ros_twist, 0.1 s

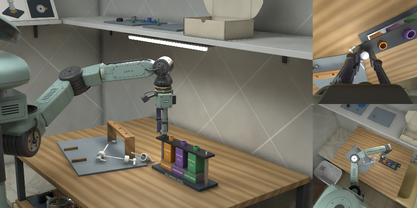R 764 -87 160, 0 0 -100, -41 -91 0, 24. Base. Camera -290 -1495 704, 57 79 -24, 81 -59 0

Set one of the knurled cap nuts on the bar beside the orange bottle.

twist: {linear: {x: 0.000, y: 0.002, z: -0.020}, angular: {x: 0.00, y: 0.00, z: 0.00}}
gripper: {position: 0.014}
cmd_vel: {linear: {x: 0.000, y: 0.000}, angular: {z: 0.00}}
